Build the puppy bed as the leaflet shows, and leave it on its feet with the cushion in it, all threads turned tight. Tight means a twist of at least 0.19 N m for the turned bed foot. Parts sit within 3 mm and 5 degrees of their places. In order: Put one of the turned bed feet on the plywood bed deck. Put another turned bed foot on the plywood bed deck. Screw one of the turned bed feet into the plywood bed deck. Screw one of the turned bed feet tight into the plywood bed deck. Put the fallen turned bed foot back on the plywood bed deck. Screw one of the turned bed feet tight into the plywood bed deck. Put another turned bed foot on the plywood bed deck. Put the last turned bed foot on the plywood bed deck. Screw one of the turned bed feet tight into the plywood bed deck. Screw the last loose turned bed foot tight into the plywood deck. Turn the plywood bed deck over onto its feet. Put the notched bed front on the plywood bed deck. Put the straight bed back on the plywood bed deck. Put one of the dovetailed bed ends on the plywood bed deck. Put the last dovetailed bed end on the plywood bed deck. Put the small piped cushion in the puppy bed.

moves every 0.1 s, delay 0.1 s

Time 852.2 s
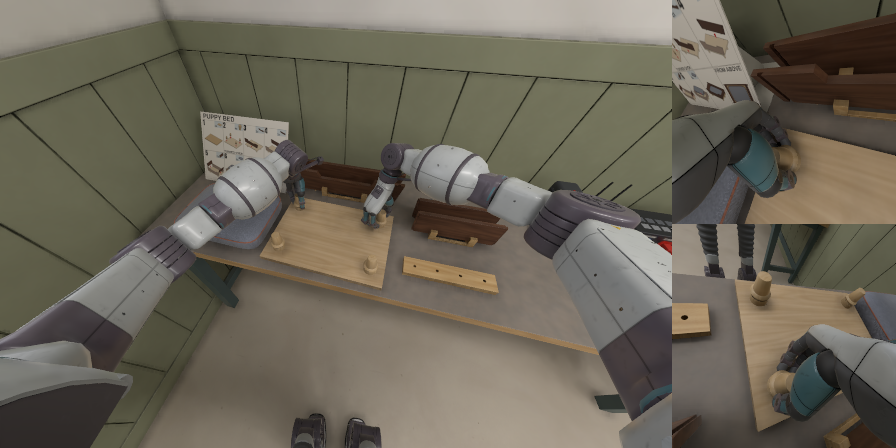C550 R542661394528595510412530464036t521531653i534587655m509589655e613580313 L461662419507596472531471409039t521471653i534412654m508412654e397605315 E505550

R502501503501552501500 L504500499499552498500
R502501503501545501500e518499488 L503500499499544498500
R502501501501527501500 L502500499498526498500
hold
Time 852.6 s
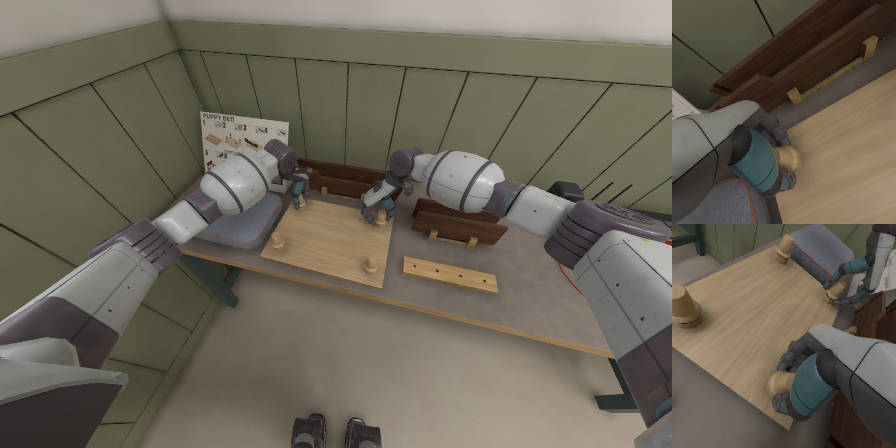C550 R542661395528596491408530527036t521531653i534587655m509589655e619580309 L462662419489596474468472410039t521471653i534412654m508412654e393601316 E505550

R501501500
hold
R501501500500505500500 L502500499499505500500e500495504
R501501501500522500500e504515490 L503501498498523500500
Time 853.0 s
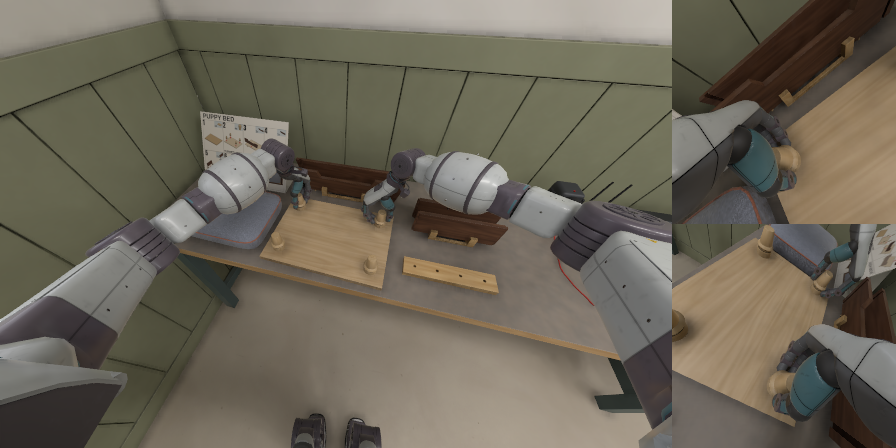C550 R542661395528596491409529530036t521531652i534587655m509589655e620580308 L462662419489596474464472411039t521471653i534412654m508412654e393600316 E505550

R502501501500539500500t506534489m499479492e504534480 L503500498498539500500
R503501501500547500500e499548474 L503500497498547500500
R503501501501549500500e492554473 L503500496498549500500
R503501501501549500500e482557473 L502500496498549500500
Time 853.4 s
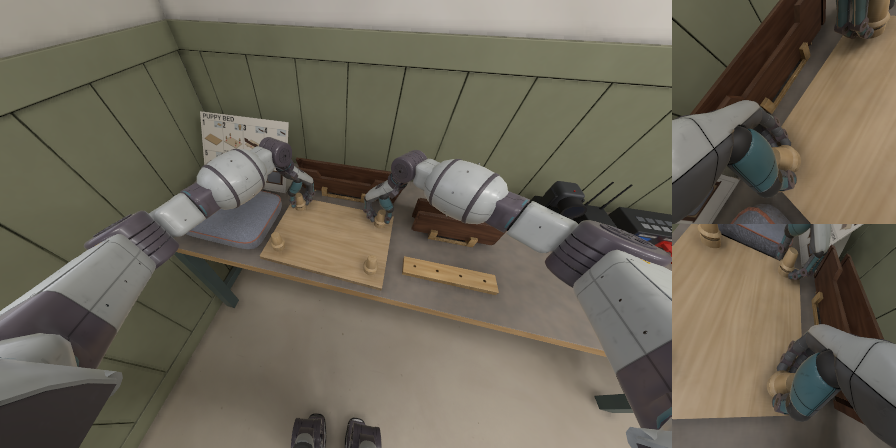C550 R542661395519595477437530572036t521531653i534587654m509588655e619596300 L462662419477596484423472442039t521471653i534412654m508412654e395596319 E505550

R503501500501550499500e475554476 L502500496498550500500
R503501500501551499500 L501500496498551501500
R503501499501553499500 L500500496498553501500
R503501499501551499500 L500500496499551501500
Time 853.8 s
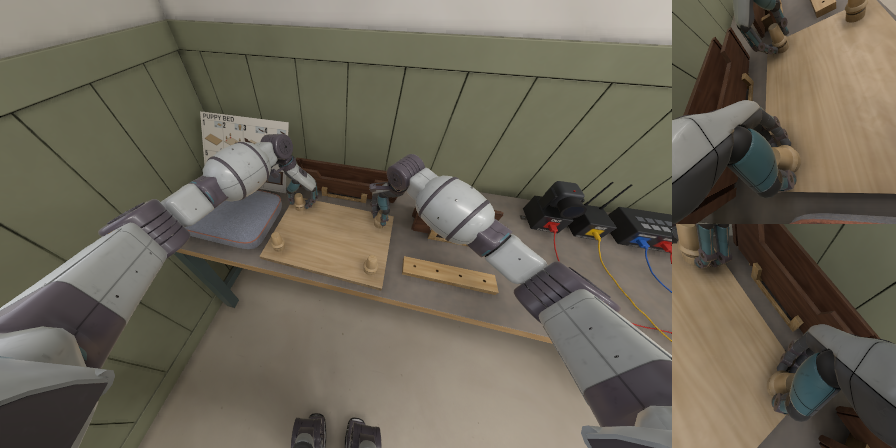C550 R542661395499595470500530595036t521531653i534587654m509588655e611613293 L462662419472596503404472507039t521471653i534412654m508412654e403593325 E505550

R502501499500534499500 L500500497499533501500
R501501499500514498500 L500500499499513501500
Rt509535488 L500500499
hold
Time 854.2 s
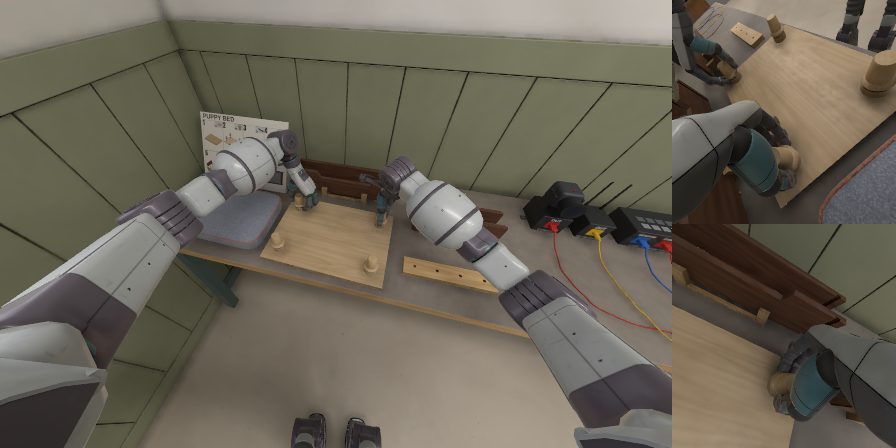C550 R543661395488596473537529588036t518531652i534586654m509588655e607616292 L462662419475596513414472543039t522471653i534412654m508412654e407591328 E505550

L500500499499504502500
L499500498500522501500
Rt511535488 L498500497500542501500e513489511
R501501499500501500500 L497500497500553501500
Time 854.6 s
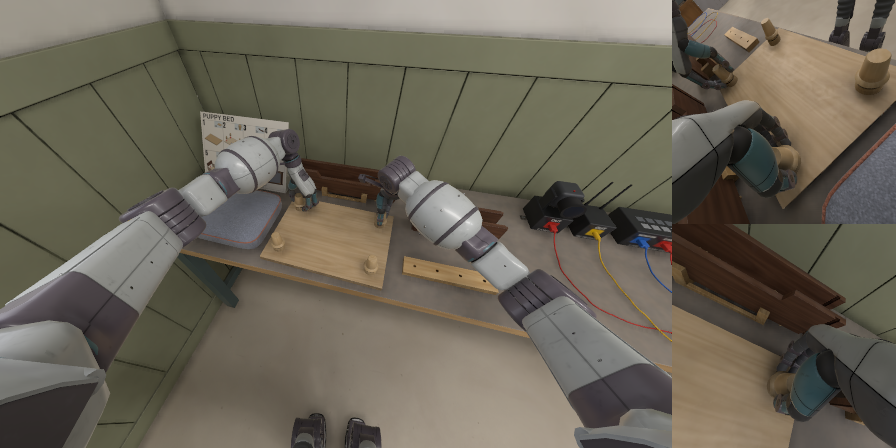C550 R543661395489596473537529588036t519531652i534586654m509588655e607616293 L462662418478596518424471559039t523471653i534412654m508413654e410589330 E505550

L497500497499552501500
L497500498499534501500
R500501499 Lt493463487i497520495m502514494
L497500500500504502500t489464487
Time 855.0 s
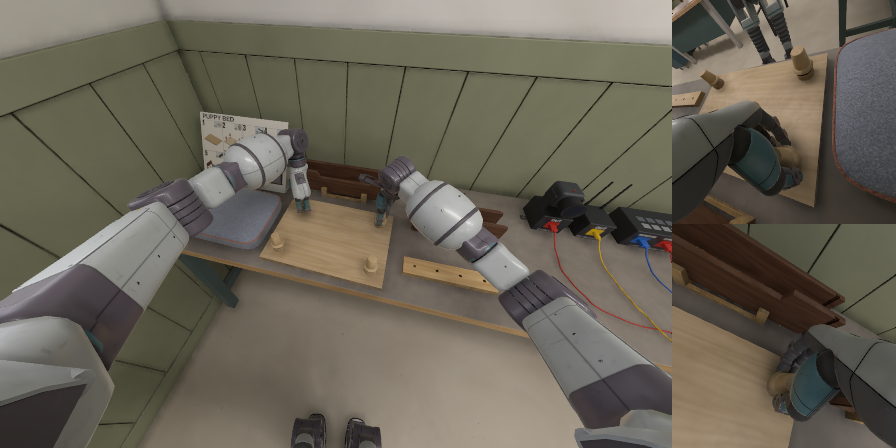C550 R542661395488596473537529588036t520531653i534586654m509588655e607616292 L462662418492596527468472590037t533471653i534412654m506415654e413586332 E505550

hold
Lt489464487i498519495
Lt492473492i499514497m501512496
R500501499500505499500 Lt497491498i500505499m501504499
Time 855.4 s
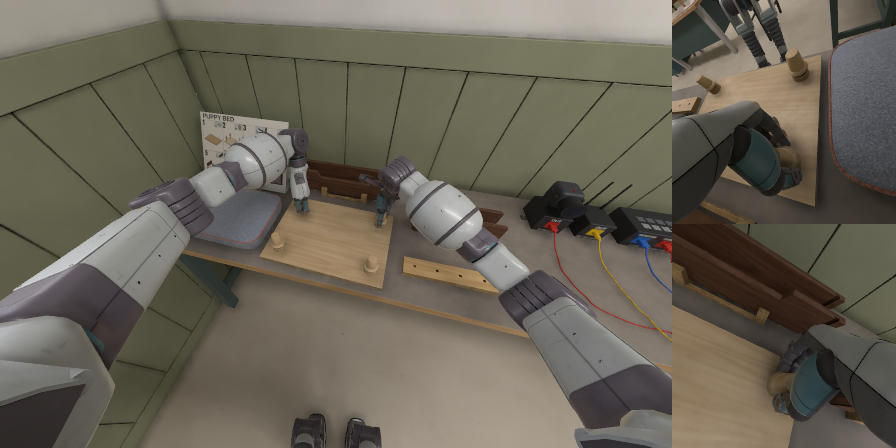C550 R543661395488596473537529588036t520531653i534586654m509588655e607616292 L462662418492596527469472591037t531471653i533412654m507413654e413586332 E505550

R500501499500510499500t511535488i496482495 L500500500501501502500t501500500i500499500m500501500
R500501499500512500500 Lt500501500m500499500
R500501499500511500500t508527492i497486496m499485494 Li500499500
R500501499499510500500t503509498i500495499m500495498 L499500501t499500500m500499500
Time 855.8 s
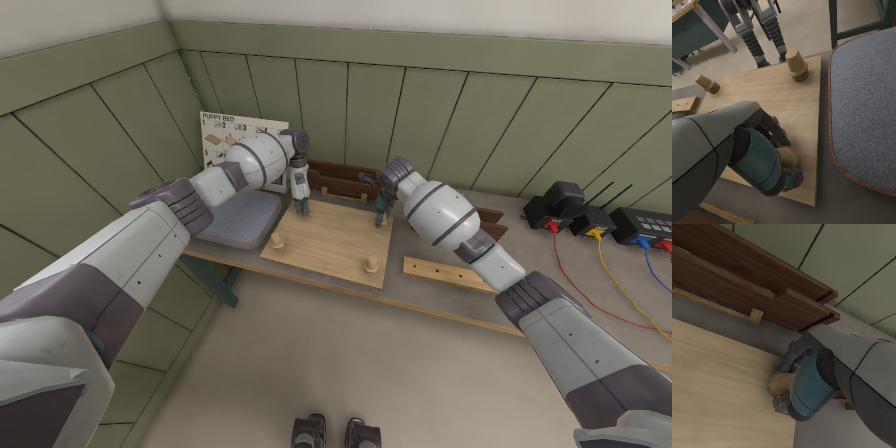C550 R542661395485596475549529582036t518531652i534586654m509588655e605617292 L462662418491596527470471591042t532473653i533410654m507412654e413586332 E505550

R500501499499509499500t501500500i501500500m500500501 L500500501500498500500t500502500i500497500m500497500
R500501499500506499500t502499500i500501500m500500501 L500500501499488499500t496508500i500493500m500493500
R500501499500503499500t502499500m500501500 L501500501498476499500t493510500i500488500m501488500
Ri499501500 L501500501497464498500t493510500e493505495
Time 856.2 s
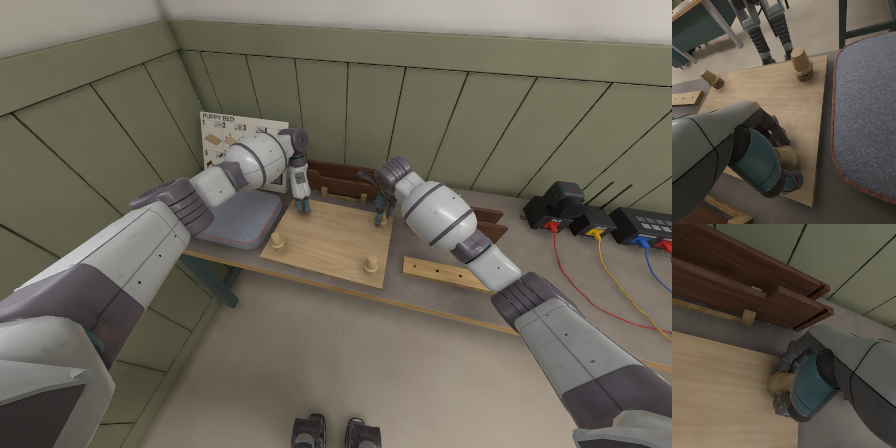C550 R543661395483596476554529579040t519528652i535589654m509590656e603618292 L462661418487596524455473585056t528479653i533403655m507404654e413587332 E505550

Rt502498500i500503500m500502499 L502500501496456497500t494505500i501496500m501495500
Rt502492500i500507500m500506499 L500501502497452496500i501501500m501499500
R499500499500499500500t502488501i499511500m500509500 L500502502497451495500
R499499500501497500500t501488501i499511500m500510500 L499502502499451494500t499500500i500501500e467515479
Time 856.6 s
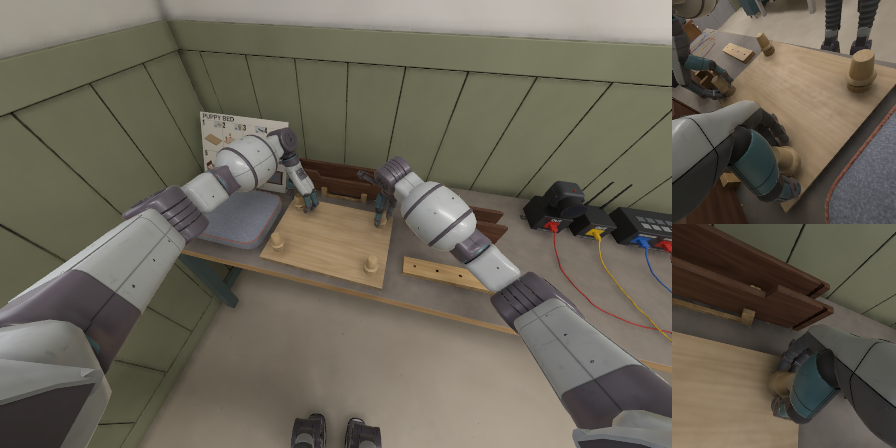C550 R543661395484596476554529579054t521521653i534596655m509596654e603618292 L462662418481598508411479541065t522485653i534399655m509399654e407591328 E505550

R499499500502494499500t500494500i499505500m500505500 L498501502500452494500
R499500499505489497500t500498500m500501500 L498501501501452494500
R499501498507484496500i500499500 L499503500502451494500
R499503498509484496500 L500504499503451494500e468526464
